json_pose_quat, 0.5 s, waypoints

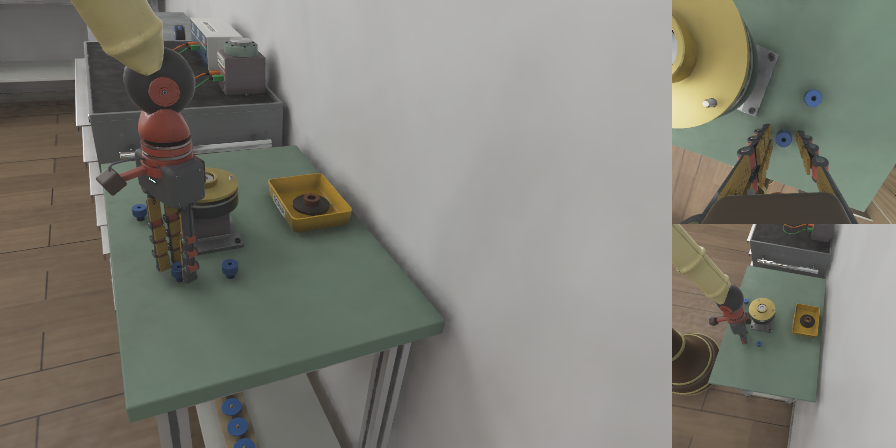R 592 120 34, 0 0 -100, 59 -81 0, 38. Camera 662 -508 507, 22 81 -54, 97 -21 9
{"arm": {"position": [0.592, 0.120, 0.034], "rotation": [0.001, -0.950, -0.312, 0.000], "gripper": 0.038}}

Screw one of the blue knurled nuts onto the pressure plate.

{"arm": {"position": [0.591, 0.120, 0.034], "rotation": [0.001, -0.950, -0.312, 0.001], "gripper": 0.000}}
